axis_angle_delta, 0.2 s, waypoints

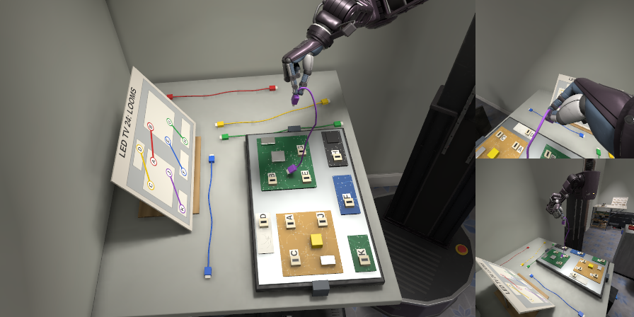R 365 -387 387, 54 29 -79, 64 -75 17, 0, tips 13 31 105, 14 43 105, 5 38 53, -9 36 47, -18 35 43. Base. Camera 1019 -71 1040, -50 -38 -78, -55 83 -6

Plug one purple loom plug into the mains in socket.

position: -4.0 -2.6 1.0; rotation: 0.60 0.77 -0.20 10.0; thumb: 0.1 1.3 -0.4; index: 0.2 -1.1 -0.4; middle: 0.0 0.0 0.0; ring: 0.0 0.0 0.0; little: 0.0 0.0 0.0
base: 0.0 0.0 0.0
